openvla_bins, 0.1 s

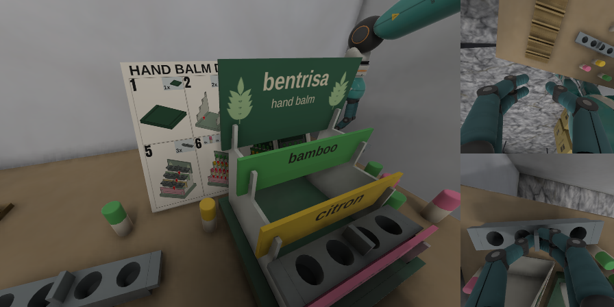R 327 -88 499, -1 84 55, 55 46 -69, 2, tips 0 -10 145, 12 8 146, -12 8 146. L -427 39 -151, -1 84 54, 85 -28 44, 26, tips 0 22 145, 12 -21 146, -12 -21 147. Base. Head -30 33. Camera 292, 0 -84 -55

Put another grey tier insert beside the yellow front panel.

128 114 119 128 128 128 0 128 128 128 128 128 128 128 128 128 128 128 128 128 128 128 53 128 128 128 128 128 128 128 128 128 128 128 128 128 128
